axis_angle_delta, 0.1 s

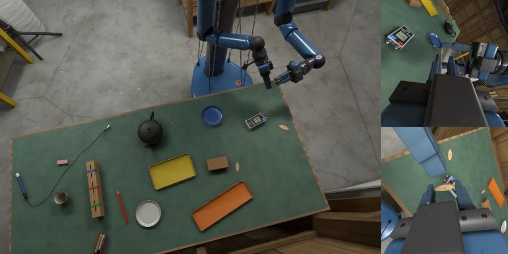R 486 -32 169, 70 14 -71, 69 -40 60, 46. L 494 18 185, 2 -98 -20, -73 -15 66, 16. Base. Camera 914 -651 1286, -31 12 -94, 38 92 0

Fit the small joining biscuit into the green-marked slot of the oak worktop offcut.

right position: -0.3 -0.4 0.5; rotation: 0.10 -0.94 0.31 3.1; gripper: 3.8
left position: 0.1 -1.7 -0.4; rotation: 0.16 0.08 0.98 0.1
base: 0.0 0.0 0.0
